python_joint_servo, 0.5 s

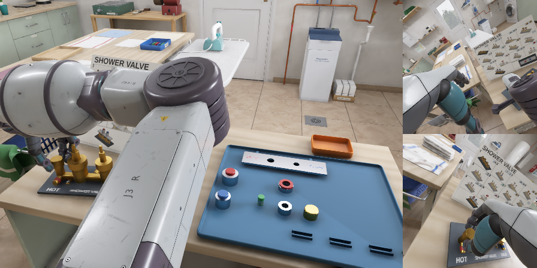R joints 140 6 -99 97 68 -93 108, 727 190 71, 0 -1 -100, 95 -31 0, 27, tips 22 32 153, 34 80 154, 9 79 154. L joints 132 67 -57 113 81 -98 42, 673 348 315, 0 0 -100, -100 0 0, 119, tips 21 14 152, 30 -130 154, 6 -130 154. Torso joints 274. Camera 165 -341 547, 84 19 -51, 22 -98 -1
right.servo_j([2.449, 0.112, -1.722, 1.701, 1.179, -1.631, 1.892])
right.gripper.move(0.027)
right.move_thumb(0.022, 0.032, 0.153)
right.move_index(0.034, 0.080, 0.154)
right.move_middle(0.009, 0.079, 0.154)
left.servo_j([2.313, 1.166, -1.003, 1.977, 1.407, -1.709, 0.741])
left.gripper.move(0.119)
left.move_thumb(0.021, 0.014, 0.152)
left.move_index(0.030, -0.130, 0.154)
left.move_middle(0.006, -0.130, 0.154)
torso.move(0.274)

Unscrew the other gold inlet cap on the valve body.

right.servo_j([2.439, 0.239, -1.710, 1.788, 1.130, -1.308, 1.418])
right.gripper.move(0.009)
right.move_thumb(0.023, 0.050, 0.149)
right.move_index(0.032, 0.070, 0.152)
right.move_middle(0.009, 0.071, 0.151)
left.servo_j([2.317, 1.164, -1.001, 1.975, 1.409, -1.713, 0.741])
torso.move(0.272)
